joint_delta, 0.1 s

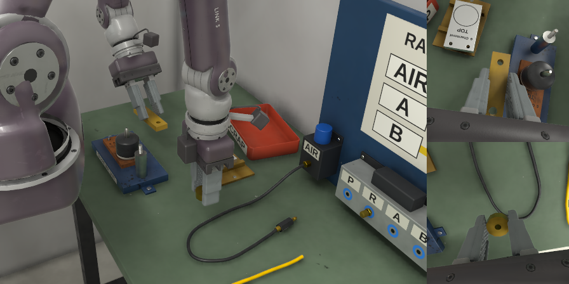R joints -23 26 53 92 2 9 -160, 347 -63 872, 0 1 -100, 2 -100 -1, 30. L joints 33 50 28 102 67 38 0, 353 226 871, 11 -61 -78, -98 -18 1, 26. Torso joints 794. Base. Camera 44 -676 1424, 38 74 -55, 90 -44 3

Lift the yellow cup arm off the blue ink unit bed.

R500500500500499500501470 L517576489422496502509474 B500500500
